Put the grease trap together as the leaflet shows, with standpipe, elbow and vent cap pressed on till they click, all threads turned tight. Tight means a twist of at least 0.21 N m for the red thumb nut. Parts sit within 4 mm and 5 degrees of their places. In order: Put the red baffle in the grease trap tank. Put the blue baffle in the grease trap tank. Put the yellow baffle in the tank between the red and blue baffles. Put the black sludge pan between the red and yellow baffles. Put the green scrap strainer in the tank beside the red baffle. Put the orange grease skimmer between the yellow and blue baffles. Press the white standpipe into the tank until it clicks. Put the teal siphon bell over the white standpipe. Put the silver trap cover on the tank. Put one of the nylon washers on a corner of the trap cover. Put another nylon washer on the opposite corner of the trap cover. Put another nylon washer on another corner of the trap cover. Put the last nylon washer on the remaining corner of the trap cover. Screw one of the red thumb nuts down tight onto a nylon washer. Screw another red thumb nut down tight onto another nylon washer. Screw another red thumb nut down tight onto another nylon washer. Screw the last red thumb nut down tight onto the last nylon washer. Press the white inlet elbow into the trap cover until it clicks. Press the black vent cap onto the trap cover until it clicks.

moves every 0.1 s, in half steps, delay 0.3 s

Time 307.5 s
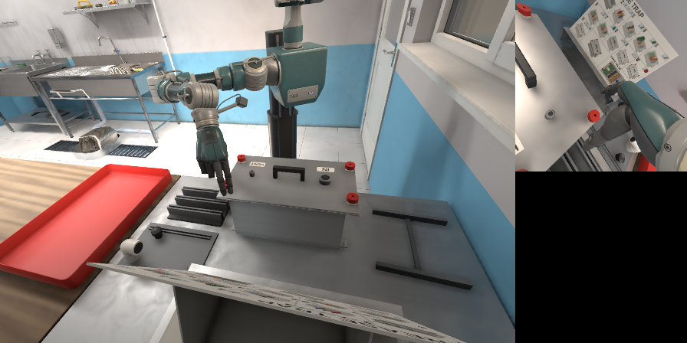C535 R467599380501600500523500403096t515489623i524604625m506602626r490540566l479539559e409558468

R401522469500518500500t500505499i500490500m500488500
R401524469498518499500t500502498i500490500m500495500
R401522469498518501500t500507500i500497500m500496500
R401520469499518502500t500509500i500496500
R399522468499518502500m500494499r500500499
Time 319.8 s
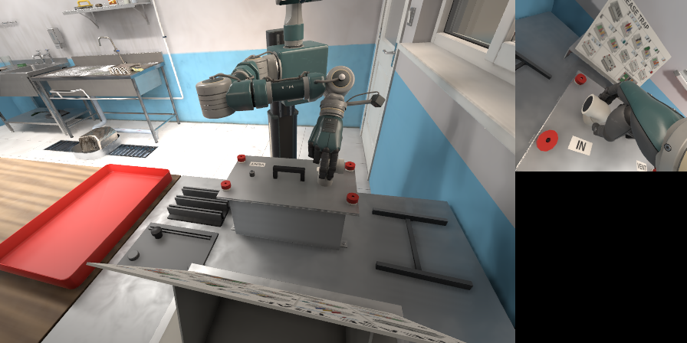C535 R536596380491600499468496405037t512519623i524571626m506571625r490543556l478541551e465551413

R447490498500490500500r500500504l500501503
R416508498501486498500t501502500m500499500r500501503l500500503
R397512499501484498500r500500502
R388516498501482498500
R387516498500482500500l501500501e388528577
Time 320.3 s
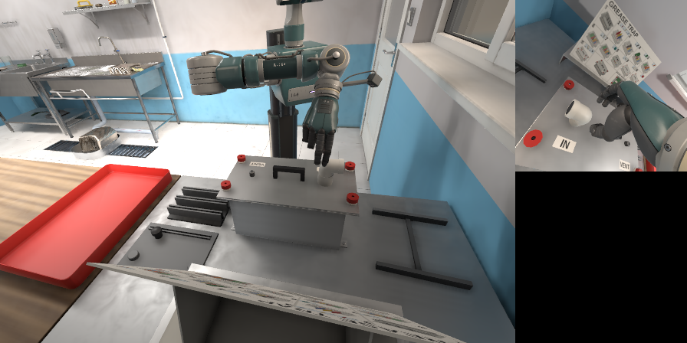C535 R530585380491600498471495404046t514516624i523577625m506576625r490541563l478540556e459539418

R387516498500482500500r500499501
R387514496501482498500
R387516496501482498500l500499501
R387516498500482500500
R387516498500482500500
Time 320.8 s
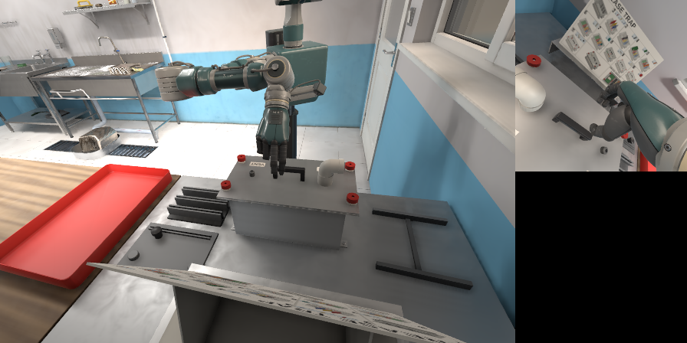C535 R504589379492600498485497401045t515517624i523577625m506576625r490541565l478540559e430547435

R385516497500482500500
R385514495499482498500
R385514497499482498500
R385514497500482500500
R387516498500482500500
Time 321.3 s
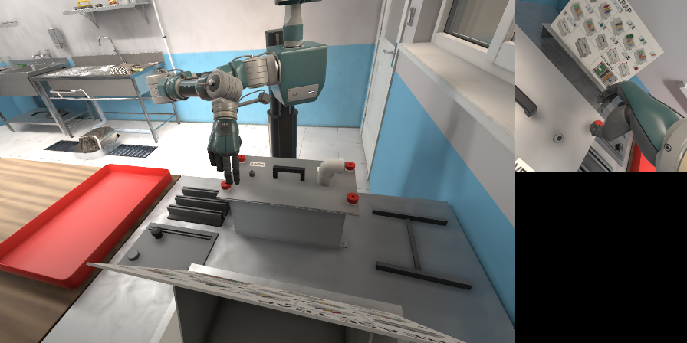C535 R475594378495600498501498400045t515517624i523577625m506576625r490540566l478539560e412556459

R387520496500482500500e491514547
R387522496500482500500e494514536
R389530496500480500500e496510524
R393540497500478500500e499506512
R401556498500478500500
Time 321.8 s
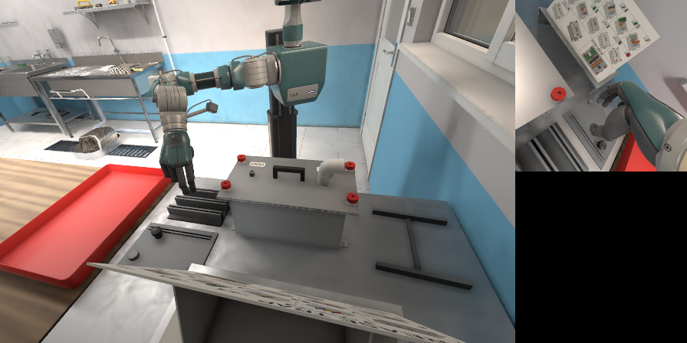C535 R442599376497600498519499402045t515517624i523577625m506576625r490540566l478539560e406560477

R411568498500476500500
R430584499502476501500
R449592498502478501500
R471586500502482501500
R487572503499486502500
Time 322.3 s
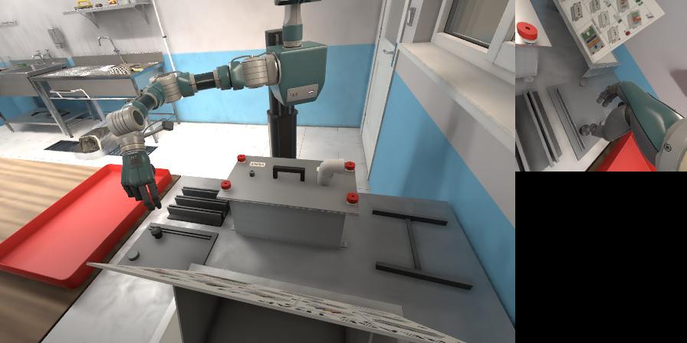C535 R415611375500600499538499407045t515517624i523577625m506576625r490540566l478539560e406561479

R497552503499492502500
R501536504
R503518503
hold
hold
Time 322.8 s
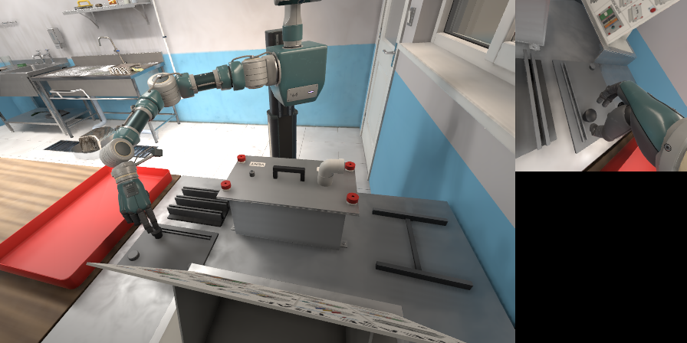C535 R407632374500600500551500414045t515517624i523577625m506576625r490540566l478539560e408560471

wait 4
R503496503
hold
hold
hold
R504510501e502512494
R504520501498498499500t500502500i500497500m500498500
R502526501t500505500i500495500m500495500
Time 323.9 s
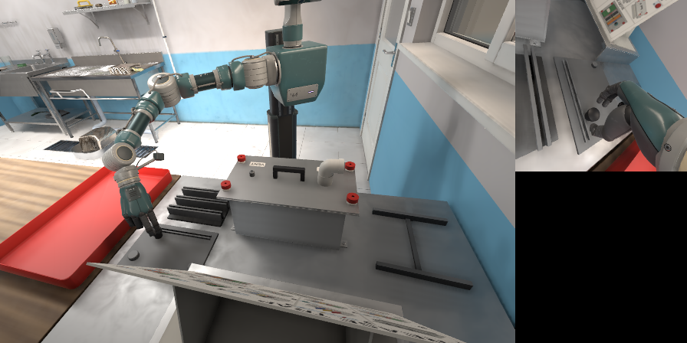C535 R407634374500600500551501414045t515517624i523577625m506576625r490540566l478539560e408560470

R501520502500500500500
R501512504t500504500i500495500m500495500
R501502504t500504500i500495500m500496500
Ri500495500m500496500
R503498503t500504500i500495500m500496500
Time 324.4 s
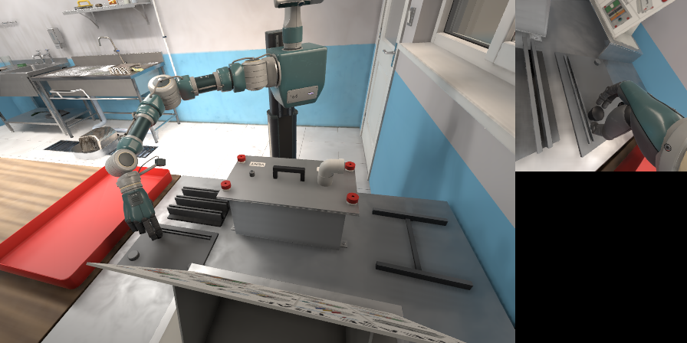C535 R407639374500600500552500414036t515521624i523572625m506572625r490540566l478539560e409562469

Rt500504500i500495500m500496500
Rt500499500i501500500m500496500
Rt500501500i500499500m501500500
Rt501509498i500496499m500498499r500500499l500501499
Rt501517496i499492498m500495498r500500497l501500497
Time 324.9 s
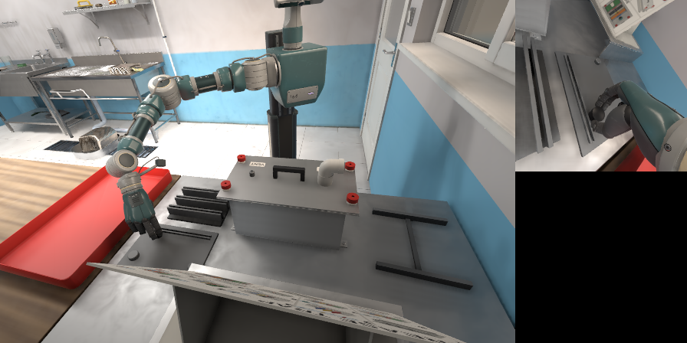C535 R407640374500600500551500414028t515524625i524566626m506566625r490540566l478539560e409562468

Rt501513497i499493498m499495498l501501497
Rt501514497i499492498m499494498r500500497
Rr500500497l501501497
Rm500494498r500500497
Rr500500497
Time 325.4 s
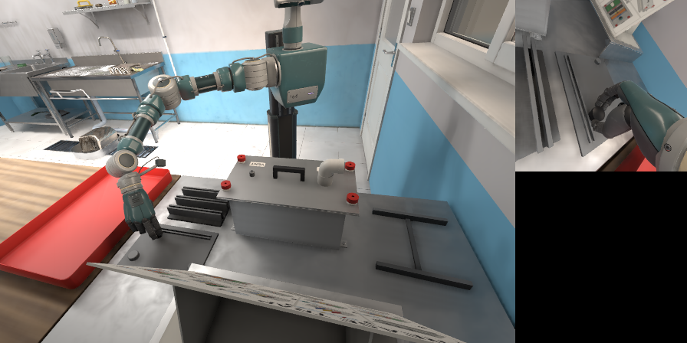C535 R407640374500600500551500414026t515526624i524566626m506566625r490540564l479539557e409562468

Rt501515496i498492497r500500497l500500498
R503494503i498491498m500493498l500500498
R503482503t502516496r500501497l500500498
R503466503500498500500i499491498l500501498
R509442505500492500500m500493497
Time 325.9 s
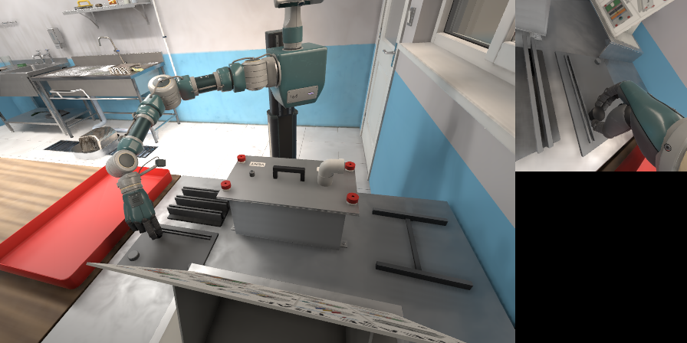C535 R407640374500600500551500414025t515526624i524566625m506566625r490540560l479540554e409562468

R517418507500488500500t502517495r499501499
R532404511500486500500i499490497m500492497l500501499
R548400515500484500500
R565406520500484500500t502519495r500502499
R577414521501484498500i498490497
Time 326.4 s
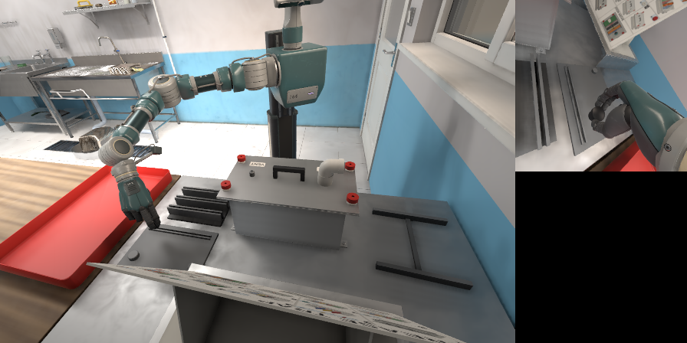C535 R409626374500600500556500417025t515526624i524566626m506566625r490541557l479541551e408561472

R587426524501484498500
R594436526500484500500
R602446528500484500500
R604450529501484498500e504504495
R606456529501484498500e504504493
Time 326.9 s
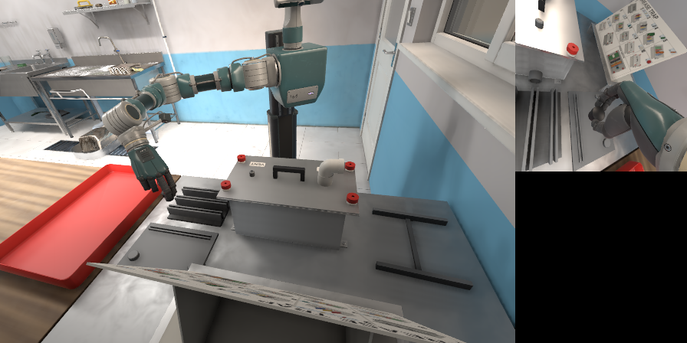C535 R428604379500600500567500426025t515526624i524565626m507566625r490543556l478542551e406561477

R606458529501486498500e504500485
R608462530500486500500
R610464530500484500500
R612470531501482498500
R608480530501482498500
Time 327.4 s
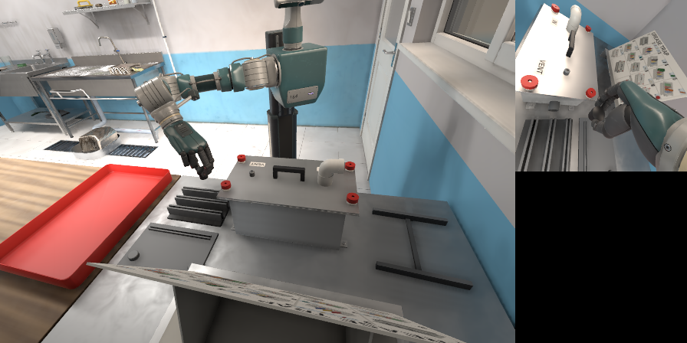C535 R454593386500600500577500436025t515526624i524565626m507566625r490543556l478542551e407562475

R594500526501484498500
R577520521500484500500
R546532515
R519530507500494500500
R503518505
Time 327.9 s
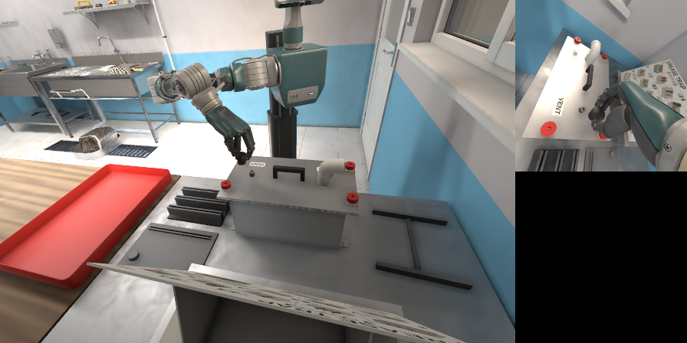C535 R480589393500600500585500448025t515526624i524565626m507566625r490543556l478542551e409559467

hold
R501500502
hold
hold
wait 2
R499500502
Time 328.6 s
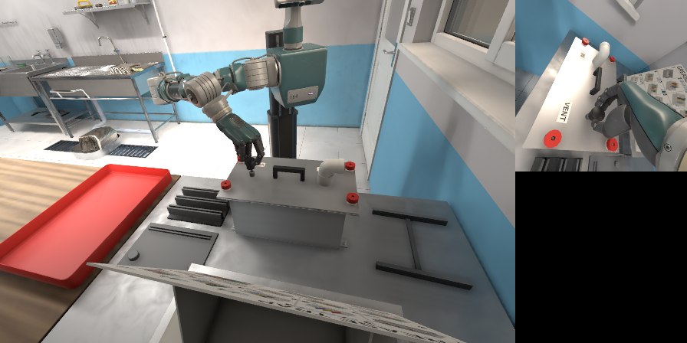C535 R484594394500600500587500452025t515526624i524565626m507566625r490543556l478542551e410559465

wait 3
R506506502498500499500
R510514501496500499500
R508518500
R504518501
R502520501
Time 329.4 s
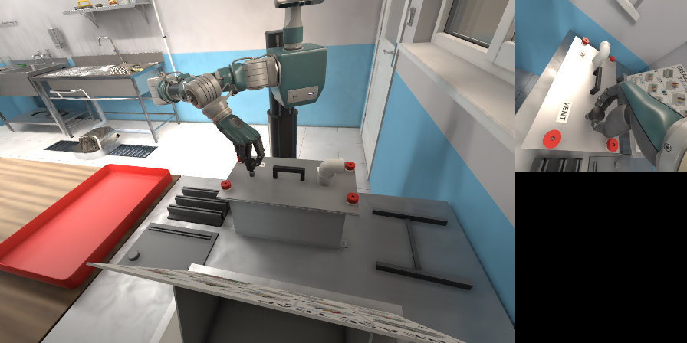C535 R485595394500600499587499452025t515526624i524565626m507566625r490543556l478542551e410559465

R501522502t503519495
R501520502
hold
hold
R503504503t503524493i498488496m499490496
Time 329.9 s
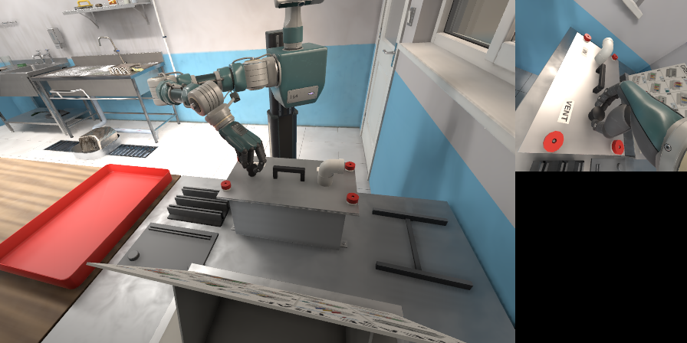C535 R485600394500600499587499452025t515526624i524565626m507566625r490543556l478542551e410559465

R503510503t504535486i497482494m499484493l500500501
R501514502t504537484i497481493m499484492
R502520501t505539483i497480492m499483492
R502524501i497480493
R502528501t504538483
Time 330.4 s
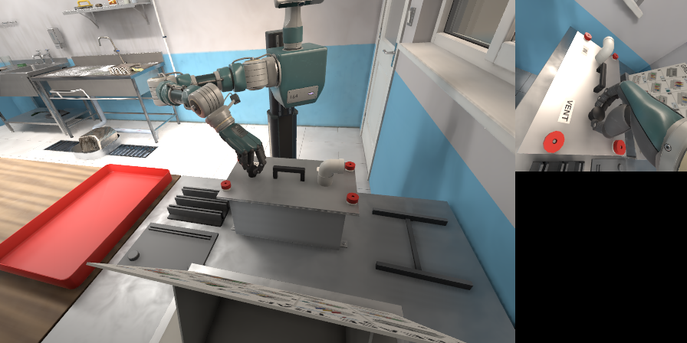C535 R485601394501600498587498451024t516526624i524565625m506564624r490543556l478542551e410559466

hold
hold
hold
R502520501t502530489i497485495m500487495
R502512501t501511498i499495499m500496499
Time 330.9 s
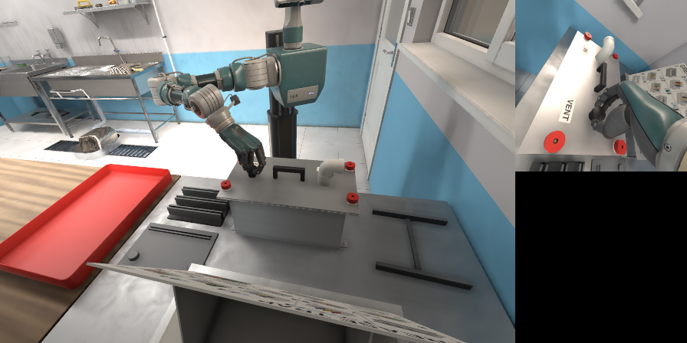C535 R485601394501600497587498451023t516526624i524564625m506564624r490543556l478542551e409559466

R502508501t500499500i500501500m500501500
R502504501t500499500m500501500
R502502501t500499500i500502500m500502500
R504494501t500499500i500502500m500502500
R503474503t500496500i500507500m500506500r500499501l500499501
R504454509t499497500i500505500r500500503l500500502
R509444527t499493500i500509500m500510501r500499504l501498505
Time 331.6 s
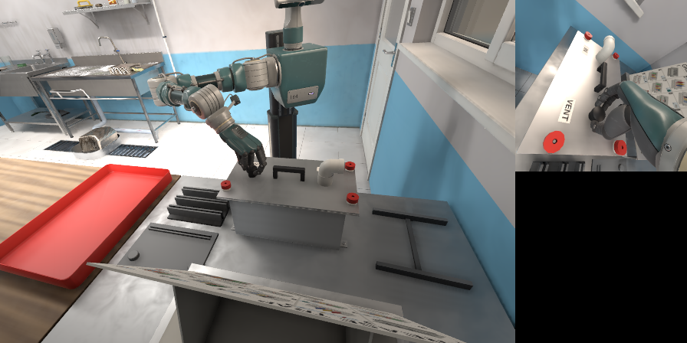C535 R485602394501600499588499452028t516523624i525566625m506566624r490543556l478542551e410559466

R513444549t499490500i499512500m500513501r500499503l500499504
R518438571t500486500i499516500m501517501r500497504l501498505
R521432582t500484500i499518500m501518500r500498504
R524428587t500488500l501499503
R524430587r500500502
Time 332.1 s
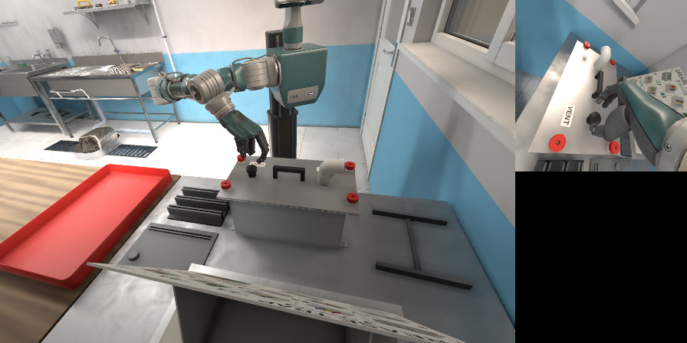C535 R487591398501600498587499451046t515516624i524577625m506577625r490542560l478540555e409559467

R524430585r500500502
R523434581r500500502
R519446567
R515462550
R509478527
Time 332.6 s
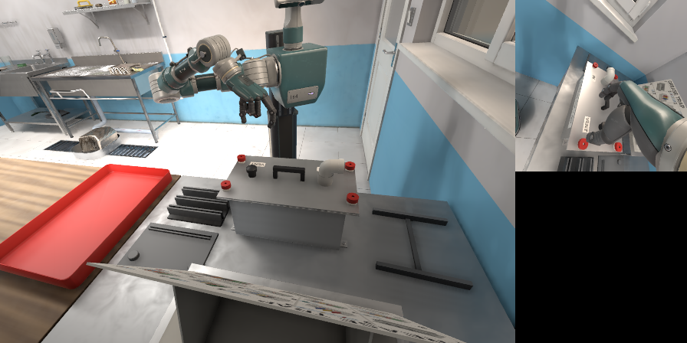C535 R491573419500600498587499451080t515500624i523594625m507594625r490540564l479539559e408559472

hold
hold
hold
hold
hold
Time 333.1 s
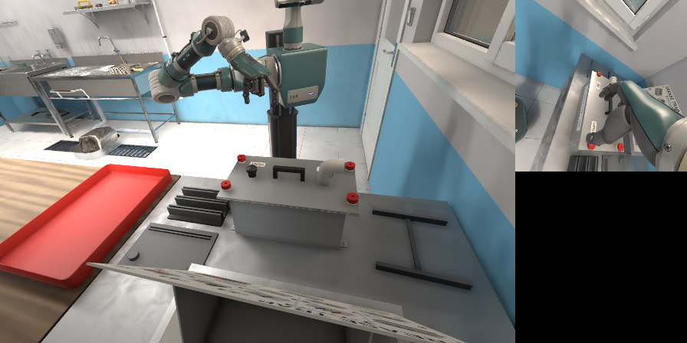C535 R494565430500600498587499451080t515499624i523594625m507594625r490540566l479539559e408558470

hold
hold
hold
hold
hold
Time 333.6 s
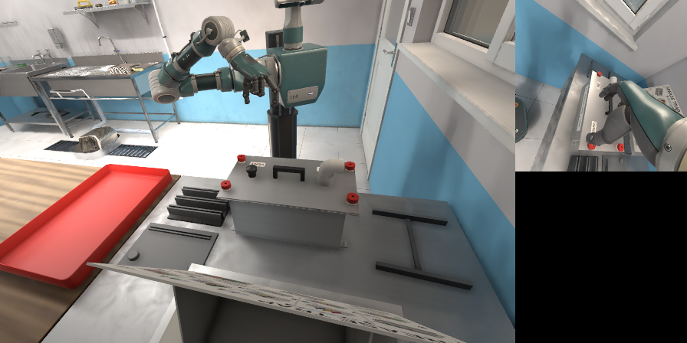C535 R494565430500600498587499451080t515499624i523594625m507594625r490540566l479539559e408558470

hold
hold
hold
hold
hold
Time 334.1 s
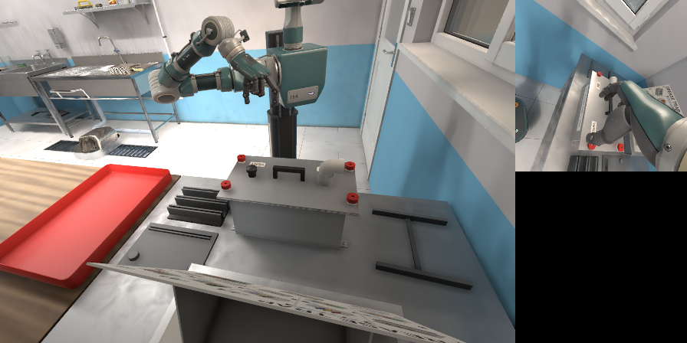C535 R494565430500600498587499451080t515499624i523594625m507594625r490540566l479539559e408558470

done
